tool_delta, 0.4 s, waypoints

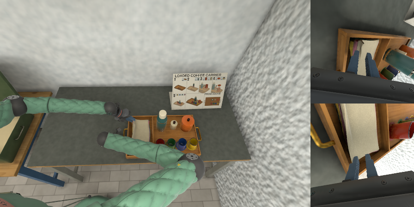R -131 1016 352, 64 77 3, 77 -64 2, 17. L -138 1016 564, 64 77 3, 77 -64 2, 17. Base. Camera 1902, 2 82 58, 100 -3 0

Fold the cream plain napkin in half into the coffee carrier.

R501502454511500500512 L499502454511500500512 B500500500
